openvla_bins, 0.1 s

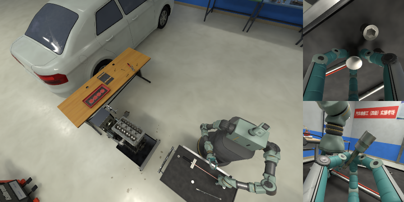R 652 710 1330, -11 70 -71, -91 22 36, 3, tips 0 -15 146, 2 5 144, -7 4 143. L 728 859 1354, 12 51 85, 82 44 -37, 33, tips 0 25 147, 20 -12 147, -21 -12 146. Base. Camera 2515, -9 -49 -87

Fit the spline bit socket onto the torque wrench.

128 128 128 128 128 128 64 128 128 128 128 128 128 128 128 128 128 128 128 128 128 128 50 128 128 128 128 128 128 128 128 128 128 128 128
